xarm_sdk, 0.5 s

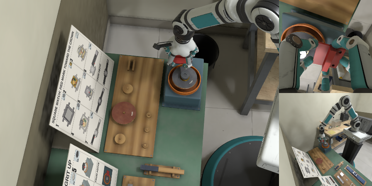R 546 -149 164, 1 0 -100, -38 -92 0, 59, tips 0 -37 146, 33 -11 146, 24 33 146, -20 28 146, -35 -11 146. Base. Camera 349 761 1778, 16 -40 -90, -94 -35 -1
arm.set_servo_cartesian([545.7, -149.4, 163.8, 179.9, -0.5, -22.5])
arm.set_gripper_position(318)
arm.move_thumb(0.0, -37.0, 145.7)
arm.move_index(33.5, -11.2, 146.0)
arm.move_middle(24.4, 32.9, 146.4)
arm.move_ring(-20.1, 28.4, 146.1)
arm.move_little(-34.6, -11.4, 145.8)
base.move(0.0, 0.0, 0.0)

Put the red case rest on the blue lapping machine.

arm.set_servo_cartesian([518.3, -152.9, 149.6, 179.7, -0.1, -22.4])
arm.set_gripper_position(237)
arm.move_thumb(0.0, -28.0, 142.7)
arm.move_index(18.5, -4.2, 140.0)
arm.move_middle(14.0, 19.4, 140.6)
arm.move_ring(-10.6, 16.2, 140.1)
arm.move_little(-22.9, -4.8, 141.3)
base.move(-0.1, 0.0, 0.0)
